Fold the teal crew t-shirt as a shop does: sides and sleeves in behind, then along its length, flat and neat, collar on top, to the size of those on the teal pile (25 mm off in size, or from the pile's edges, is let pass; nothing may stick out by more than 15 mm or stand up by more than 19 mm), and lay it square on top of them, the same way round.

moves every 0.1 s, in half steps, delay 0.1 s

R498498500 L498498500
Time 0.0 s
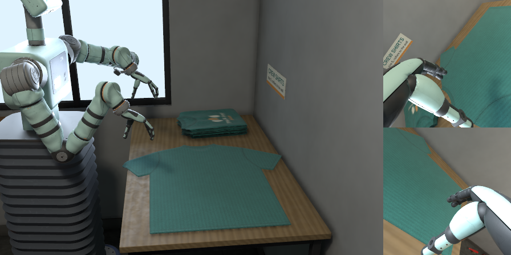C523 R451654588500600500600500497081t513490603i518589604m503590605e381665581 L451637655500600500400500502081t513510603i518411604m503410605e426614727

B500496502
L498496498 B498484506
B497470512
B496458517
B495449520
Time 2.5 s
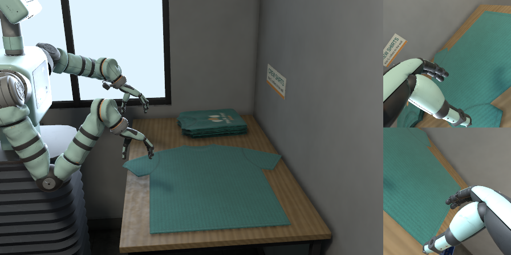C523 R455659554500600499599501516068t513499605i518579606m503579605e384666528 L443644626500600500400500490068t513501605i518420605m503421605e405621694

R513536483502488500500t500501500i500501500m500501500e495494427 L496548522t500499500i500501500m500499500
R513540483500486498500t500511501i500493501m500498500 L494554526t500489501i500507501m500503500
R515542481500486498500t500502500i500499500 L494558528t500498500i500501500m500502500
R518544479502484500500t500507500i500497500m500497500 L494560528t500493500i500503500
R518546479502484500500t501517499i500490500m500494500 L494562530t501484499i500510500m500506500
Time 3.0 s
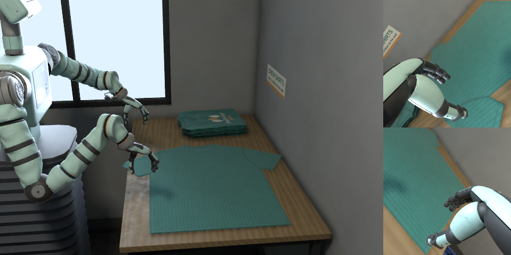C523 R460671549499600499596501529058t513505605i518576606m503576605e382664512 L443660633499600500400499490058t513495605i518424606m503424605e392632699

R520548477500484498500t500499500i500502500m500499500 L496564530t500501500i500499500m500501500
R520550477500482498500t500494500i500502500m500501500 L496566532t500506500i500498500
R518550477502482500500i500505499 L494568532i500495499
R518548477502484500500 L494566532
R520548477500484498500 L494564530m500499500
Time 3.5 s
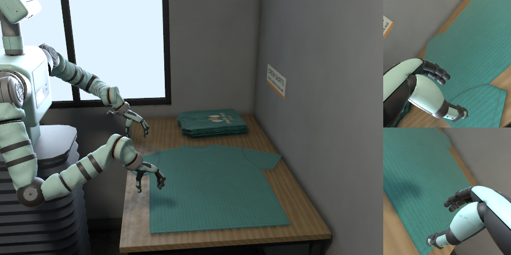C523 R465686543499600500590501544059t513504605i518575605m503576605e381662504 L442679642500600500400500490059t513496605i518425605m503425605e380636704

R520548479500484498500 L494564530
R517544481500484498500 L496562530
R515542481500486500500 L496558528
R513540481500486500500 L494554526e483502507
R513536483500486498500 L496548524
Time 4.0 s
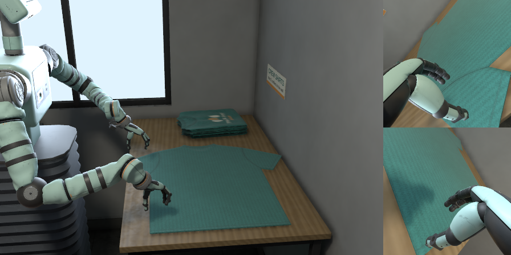C523 R471699538500600500582500557060t513503605i518576605m503576605e384660501 L441696650500600500400500490060t513497605i518425605m503424605e373638706

R513532485500488498500 L497544520
R511528487500490500500 L495540518
R509524489500492500500 L495532518
R507518490500494500500 L497526514
R502510494 L497514508
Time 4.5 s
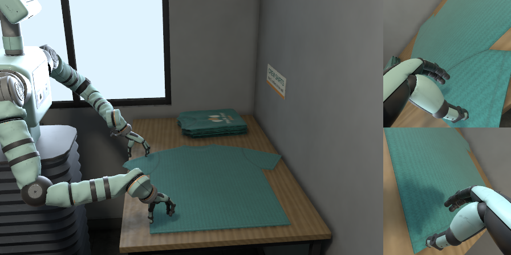C523 R474707534500600500577500564060t513503605i518576605m503576605e387658500 L440707655500600500400500490060t513497605i518425605m503424605e370640706

L498502502
R500496500500500498500
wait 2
R498498500
hold
R496496500 L498496500
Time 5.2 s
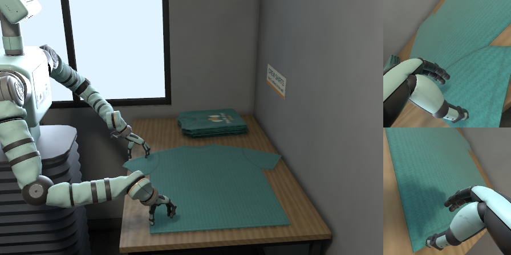C523 R474708534500600500576500564060t513503605i518576605m503576605e388658500 L440708655500600500400500490060t513497605i518425605m503424605e370640706

L498494498
hold
hold
hold
R498502500 L498502500
R498508500 L498508500
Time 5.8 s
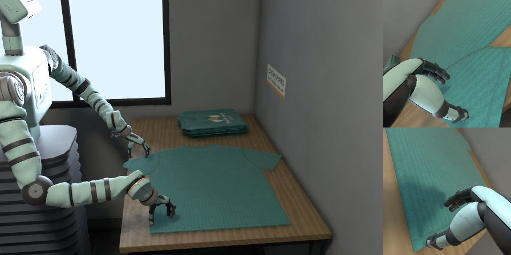C523 R474708534500600500576500564060t513503605i518576605m503576605e387658500 L440708655500600500400500490060t513497605i518425605m503424605e370640706

R498512500 L498512500
R498514502 L498514500
R498516502 L500516500
R498516500 L500516500
R498512500 L498512500
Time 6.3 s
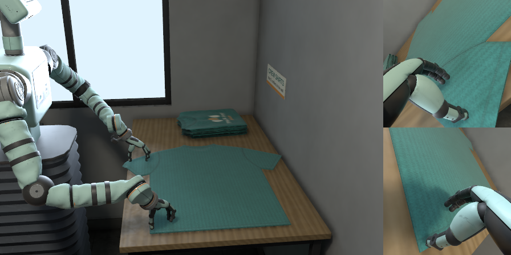C523 R474713534500600500576500564060t513503605i518576605m503576605e387659502 L440713655500600500400500490060t513497605i518425605m503424605e369642704

R498508500 L498508500
R498502500 L498504500
hold
R498498500
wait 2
R498498500t500501500i500497500m500499500 L498500500
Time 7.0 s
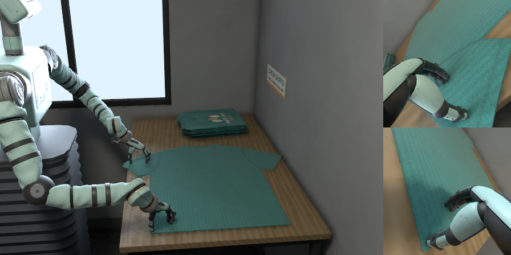C523 R474714534500600500576500564060t513503605i518576605m503576605e387659502 L440714655500600500400500490060t513497605i518425605m503424605e369643703

R498500500t500506500i500494500m500497500
R498502500t500511500i500492500m500496500 L500502500
R498502500t500509500m500496500 L500502500
Rt500505500i500496500m500496500 L498500500
Ri500497500m500495500
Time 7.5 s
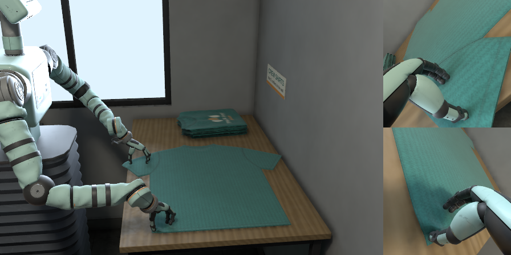C523 R474715534500600500576500564046t513511605i518568605m503572605e387659502 L440715655500600500400500490060t513497605i518425605m503424605e369643703

Rm500495500
Lt499500499
Rm500496500
Rt500500499
R498502498 L498500500
Ri500499500 L498502500
R498504500
L498502500
Lt500500501
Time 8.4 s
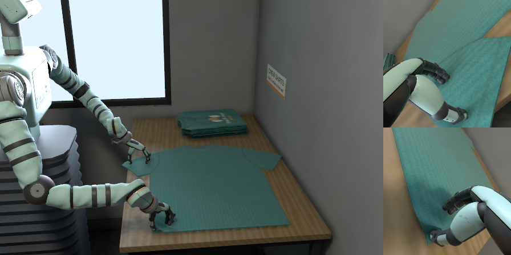C523 R474715535501600500576499564043t513511604i518566605m504568605e388659503 L440715655500600500400500490060t512497604i518425605m504424605e369644703

R498504498
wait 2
Li500499500m500500501
Rt500508500i500495500m500496500 L500502500t500497500i500506501m500505501
R500502500t501522496i500486497m500491498 L502502500i500506500m500505500
R502500502t503535490i499477494m500486497 L502500500m500505500
R502500502t504536486i499475492m500484496 L502500500t500497500m500505500
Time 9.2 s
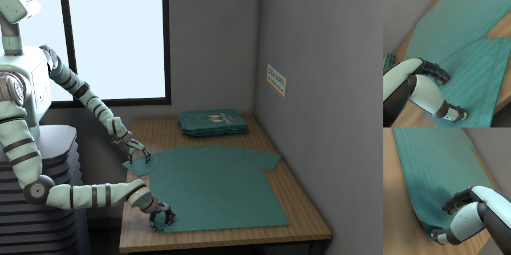C523 R474715535501600500576499564034t513517604i518562605m504565605e388659503 L441715655500600500400500490056t513496605i518428606m504427605e369644703

R502498502t503526488i499481493m500486497 L504500500t500497500i500505500m500505500
R502498504i500484494m500489498 L504500500t500497500i500505500m500505500
Rt503519490i500481493m500491498 L502500500t500496500i500505500m500505500
R502498502t503521488m501491497 L502500500i500505500m500505500e508496501
R502498502t502523487i497480491m501490497 L504500500t500496500i500505500m500505500
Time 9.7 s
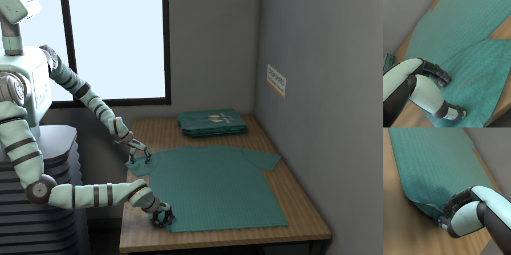C523 R475715535500600500576500564000t515536600i518549603m503550603e389659504 L442715655500600500400500490047t512493605i518434605m504434605e371643703

R502498504t503524486i499478490m501490497 L504500500t500496500i500505500m500505500
R502498504m500490496 L504500500t500496500i500505500m500504500
R502498502t503526485i498477489m500489495 L504500500t500496500i500505500m500504500
R504500502t503527484i498477488m500488495 L504500500t500495500i500505500m500504500
R504500504 Lt500495500i500505500m500504500
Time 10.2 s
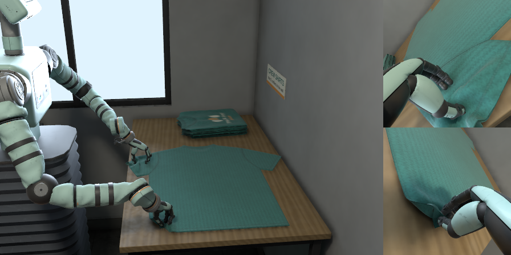C523 R476715536500600500576500564000t515536601i518548605m504548604e390659504 L444715655500600500400500490036t512489605i518441605m504440605e372643702

R502500504t503528483i498476487 L504502500t500494500i500505500m500504500
R502500502m500488494 L504502500t500494500i500505500m500504500
R502500502 L504500500t501494500i500505500m500504501
Rt503529483 L504502500t501494500i500506500m500504501
L504502500t500493500i500506500m500505500
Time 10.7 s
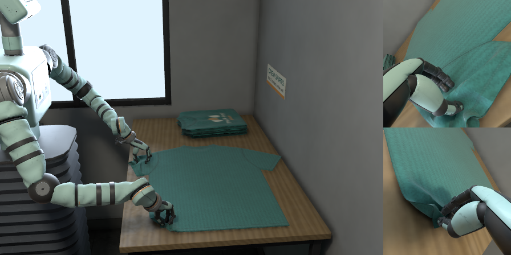C523 R477715537500600500576500564000t514535601i517547605m502547604e391659505 L445715655500600500400500490024t512483605i518447606m504446605e373643702

R500500500 L502502500t500493500i500506500m500505500
Ri499475487m503488494 L502502500t500493500i500507500m500506500
L504502500t500493500i500507500m500505500
Rt504530482 Lt500493500i500508499m500506500
Ri499475486 Lt500493500i500508498m500506500
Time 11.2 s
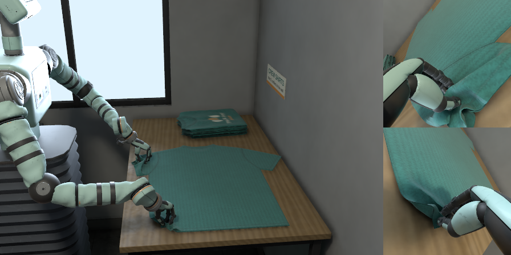C523 R477715537500600500576500565000t514535602i517547605m503547605e391659505 L446715655500600500400500490010t513476605i518454606m504453606e374643702

Rm500487493 Lt500492499m500506499
Lt500491499m500506499
Lt501490497i499506498m500503498
Rt504531481i499474486 Lt502475490i497515493m500508496
Lt505462480i495524486m501513492
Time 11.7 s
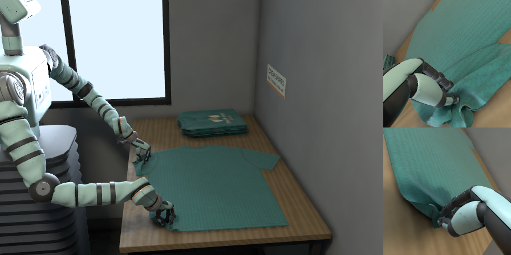C523 R477715537501600500576500565000t514535602i517547605m501547605e391659505 L446715655500600500400500490001t513472606i519459605m503458606e374643702

Lt506458475i495527483m502515491
Lt506459475m502514492
Ri499474485
hold
R496498498 L496498500
R490494497m503487493e492504501 L492494499
R484488497e486506499 L486488499
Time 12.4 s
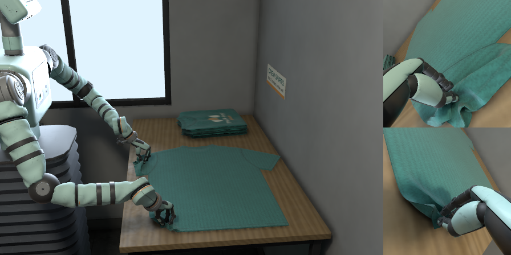C523 R477715537500600500576500564000t514535602i517547605m501547605e391659505 L446715655500600500400500490000t513470605i518460605m503458606e374643702

R478484498 L478486498
R474486498 L472488496
R472490496 L470490496t506459475
R470494496 L470492498m501514491
R470494498 L472494498
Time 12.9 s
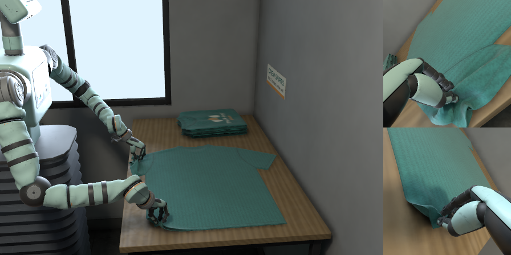C523 R470712536501600500577500564000t514535602i517547605m502547605e383661502 L439712655500600500400500490000t512470605i518460605m503459606e368642704

R472496498 L472496496
R476496498 L476496498
R482496499 L482498499
L490498499
hold
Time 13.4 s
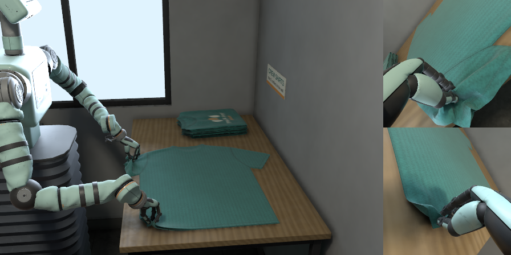C523 R464712536500600500577500564000t514535602i517547605m502547605e378661500 L434712654500600500400500490000t511470605i518460605m504459606e365642705

hold
hold
hold
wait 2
R498496500
hold
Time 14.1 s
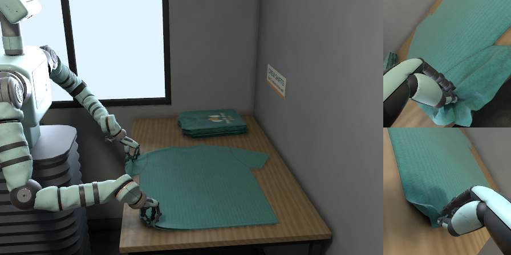C523 R465712536500600500576500564000t514535602i517547605m502547605e378661500 L434712654500600500400500490000t511470605i518460605m504459606e365642705

hold
R492498497 L492498499
R484498497 L486498499e498496506
R478498496 L480498499
R474498496 L478498496
R472496496 L476498496
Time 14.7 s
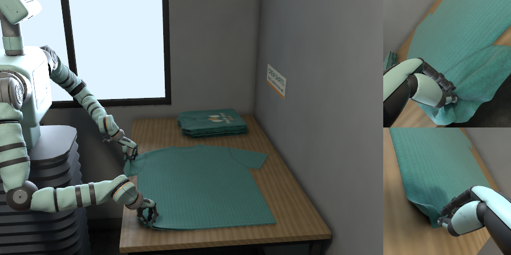C523 R461712535500600500576500564000t514535602i517547605m502547605e374662499 L430712654500600500400500490000t511470605i518460605m504459606e363642706

R470498496 L472498498
R468500496 L470498500
R466500496 L470498498
R464498495 L468498498
R462498495e466500498 L466498498
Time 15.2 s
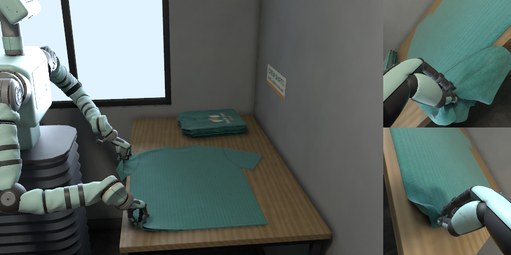C523 R453712534501600500577500564000t514535602i517547605m502547605e368662497 L424712653500600500400500490000t511470605i518461605m504459606e359642707

R462498493e464500497 L464500497
R460498495e466498496 L464500495
R460500495e466498494 L464500497
R462500495e466496494 L466498498
R464500495e468496494 L468498498
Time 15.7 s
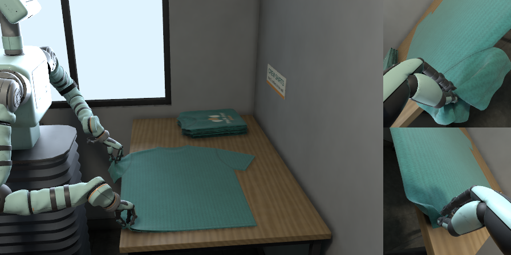C523 R443712533501600500576500564000t514535602i517547605m502547605e358662496 L414713653500600500400500490000t511470605i518461605m504459606e352642708

R466498496e470496496 L470498498
R468498494e472496496 L472498498
R470498494e474494496 L472498498
R474498496e476494496 L476498496
R476500496e478496498 L478500498
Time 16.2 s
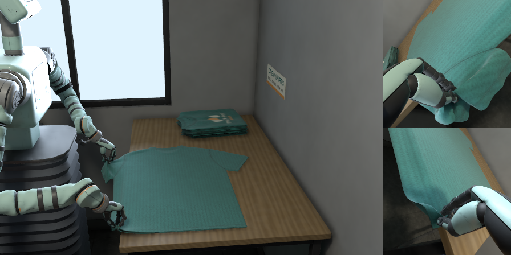C523 R433713531501600500576500564000t514535602i517547605m502547605e348660494 L406713652500600500400500490000t511470605i518461605m504459606e345641709

R478500496 L482500499
R484498499 L486498499
R490498499 L490498499
hold
hold
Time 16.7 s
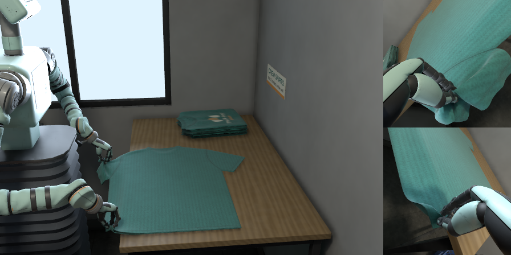C523 R430713531500600500576500564000t514535602i517547605m502547605e344659494 L403713652500600500400500490000t511470605i518461605m504459606e343641709

hold
hold
hold
R502498500
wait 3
R500490498500500504500 L502482500500502502500
R502484498499500508500 L504466500500502506500
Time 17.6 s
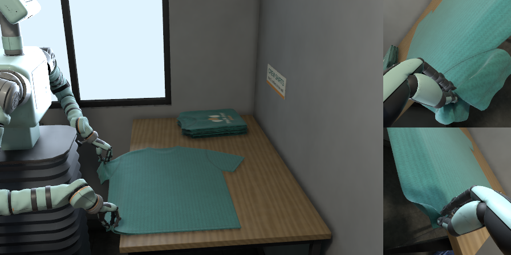C523 R430713531500600500576500564000t514535602i517547605m502547605e345659493 L403713652500600500400500491000t511470605i518461605m504459606e343640709

R504482500499500510500 L506462500499500510500e521482514
R506480500499500512500 L512462501499498512500
R510478501499500512500 L518458501499500512500
R514478501499500514500 L524456502499500514500
R516478501499500516500 L530454502499500516500
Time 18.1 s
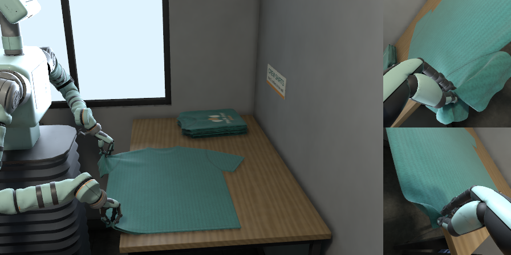C523 R432708531490599499576508564000t514535602i517547605m502547605e353659490 L406702652490599499401490491000t511470605i518461605m504459606e351636712

R520478501499500516500 L538456503499500516500
R524478502499498514500 L544458503499500516500
R526480502499500514500 L550460506499500516500e562476504
R528482502499500516500e556496502 L554466506499500516500
R530484502499500516500 L558472504499500516500
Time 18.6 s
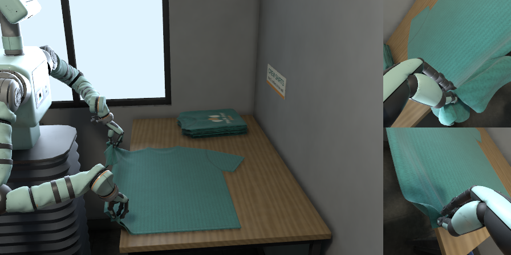C523 R437703532475597498574520564000t514535602i517547605m502547605e367657488 L417691653475597498404475491000t511470605i518461605m504459606e366630714

R528488502497500516500 L558476504499500514500
R528490502497500514500 L554482504497500514500
R526492502499500512500 L550488506497500512500
R522494502499500510500 L546490505499500510500
R518496501499500508500 L538494503499500510500
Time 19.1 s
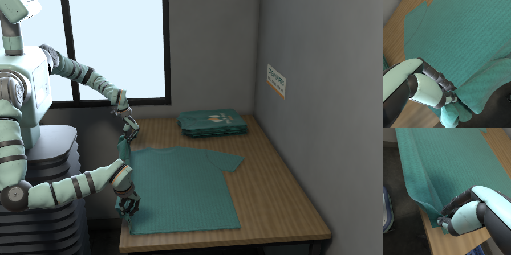C523 R445701532463593496570531564000t515536602i517547606m502547605e379655489 L431687654463593496407463492000t511470605i518461605m504459606e377628711

R514496503499500508500 L530498502499500508500
L516498501
R500498500
L498496500
R498496500
